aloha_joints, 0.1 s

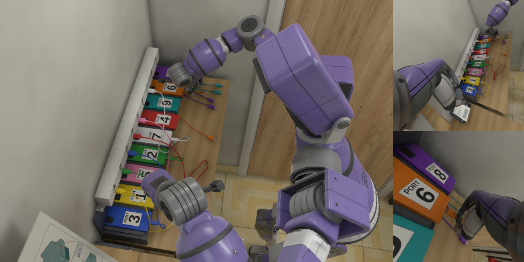R joints 102 55 -109 88 67 -98 130, 436 -407 912, -21 4 -98, -12 -99 -2, 0, tips 17 39 107, 19 52 108, 6 45 65, -10 42 58. L joints 139 74 -85 115 113 -80 2, 392 234 1263, 0 0 -100, -71 70 0, 5, tips 17 -32 106, 18 -62 108, 6 -43 74, -10 -41 66. Torso joints 489. Base. Camera 256 595 2078, 10 -57 -82, -98 -17 0
[2.424, 1.297, -1.490, 2.015, 1.967, -1.390, 0.042, 0.05, 0.017, -0.032, 0.106, 0.018, -0.062, 0.108, 0.006, -0.043, 0.074, -0.010, -0.041, 0.066, 1.774, 0.960, -1.901, 1.529, 1.176, -1.711, 2.265, 0.00, 0.017, 0.039, 0.107, 0.019, 0.052, 0.108, 0.006, 0.045, 0.065, -0.010, 0.042, 0.058, 0.489, 0.000, 0.000, 0.000]

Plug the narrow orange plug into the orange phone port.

[2.424, 1.297, -1.490, 2.014, 1.966, -1.389, 0.042, 0.05, 0.018, -0.032, 0.107, 0.017, -0.061, 0.107, 0.006, -0.043, 0.074, -0.010, -0.041, 0.066, 1.779, 0.974, -1.905, 1.552, 1.149, -1.694, 2.239, 0.00, 0.018, 0.042, 0.105, 0.020, 0.049, 0.106, 0.006, 0.045, 0.064, -0.010, 0.043, 0.057, 0.489, 0.000, 0.000, 0.000]
